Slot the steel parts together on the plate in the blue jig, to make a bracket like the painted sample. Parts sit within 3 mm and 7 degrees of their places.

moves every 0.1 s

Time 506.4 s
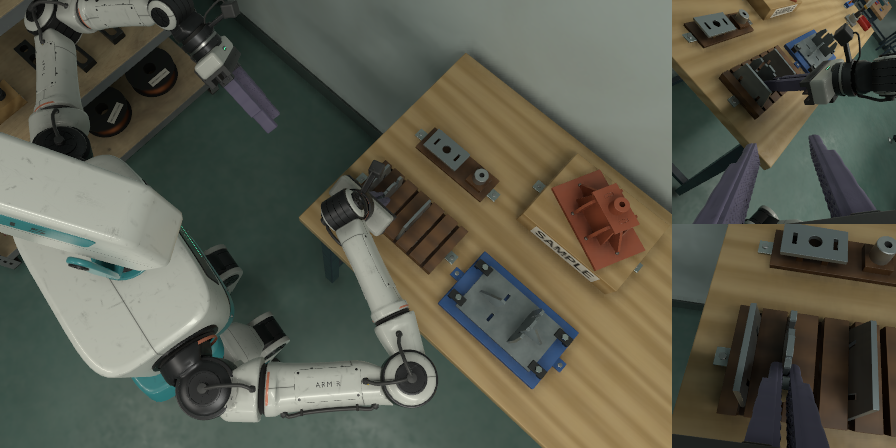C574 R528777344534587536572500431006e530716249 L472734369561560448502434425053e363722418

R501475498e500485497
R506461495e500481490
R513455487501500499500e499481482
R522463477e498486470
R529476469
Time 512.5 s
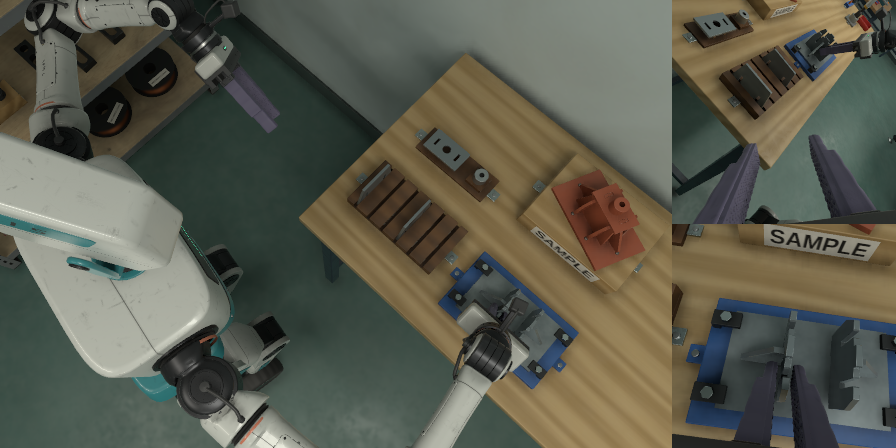C574 R586775281535587536572500431015e515717199 L472734369561560448502434425053e363722418

R495489495
R490478491
R483469491
R478466497
R472476516
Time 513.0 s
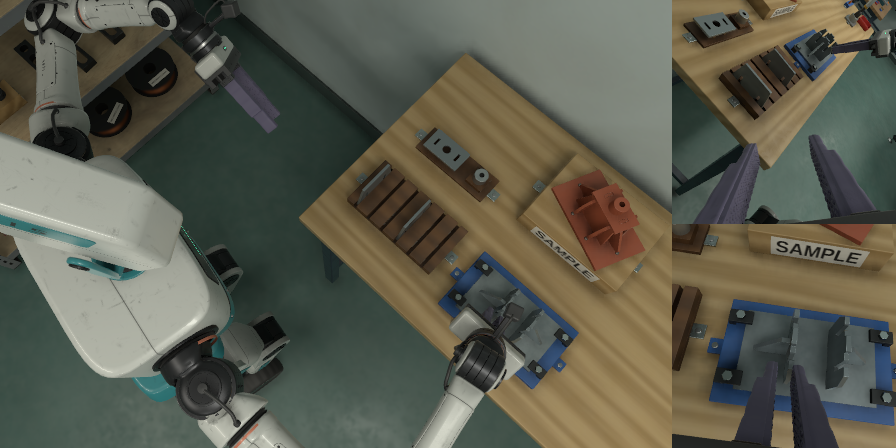C574 R579763278535586536572500431015e511715194 L472734369561560448502434425053e363722418

R468488534500499501503
R467495542499500501503
R468497543
R468498543e517495526
R468499543
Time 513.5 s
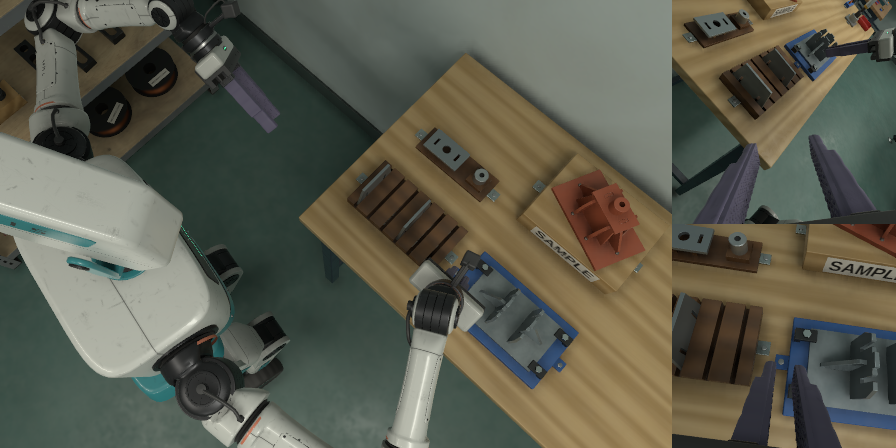C574 R561759300534587536572500431018e519714204 L472734369561560448502434425053e363722418

R468499543
R469500543
R470501543
R473503541501499500500e512495539
R482507532e508497531 Le499500500
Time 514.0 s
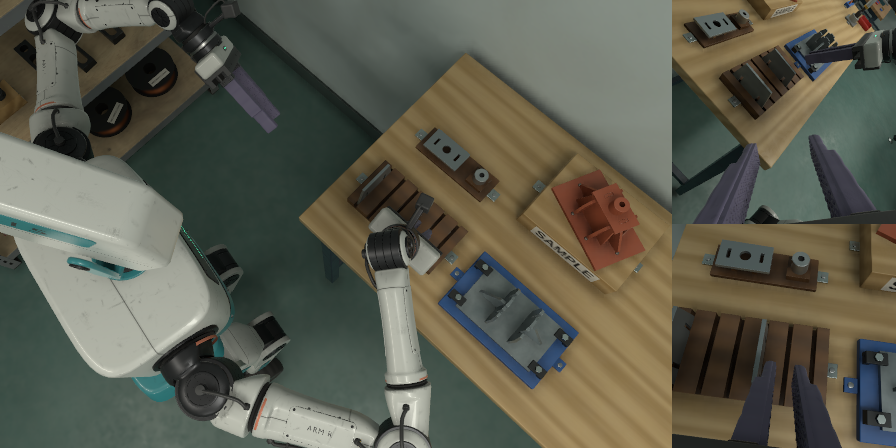C574 R545759324534587536572500431018e528712225 L472734369561560449502434425053e363723418

R491509522
R496507511
R499503503
hold
hold
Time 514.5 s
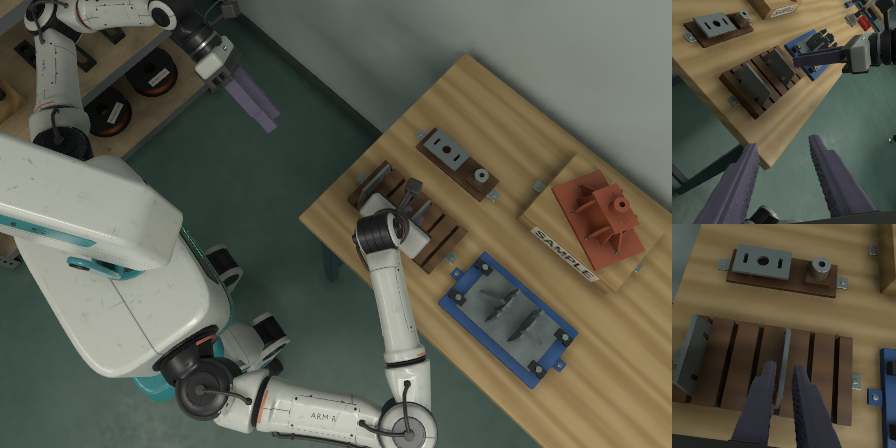C574 R542762330534587536573500431018e529712231 L472734369561560448502434425053e363722418

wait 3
R500501500
hold
hold
R500501500
R503507503
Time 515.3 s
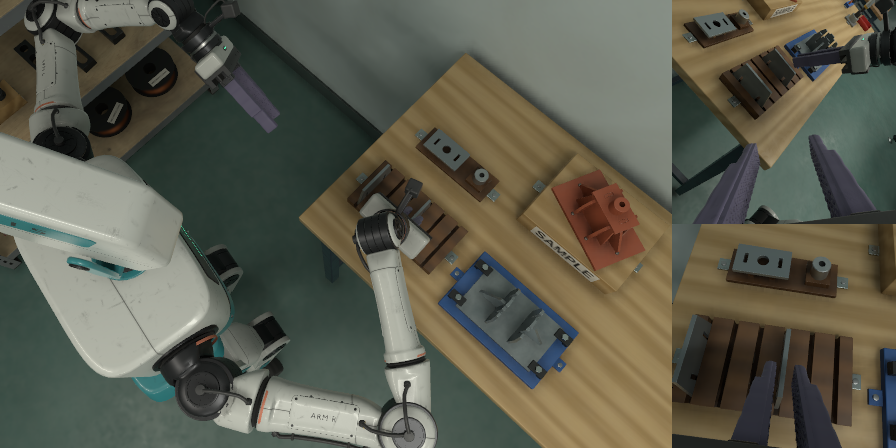C574 R542762330534587537573500431018e529712231 L472734369561560448502434425053e363722418

R506515506
R509522509
R510525510500501500500
R509522509
R506516507
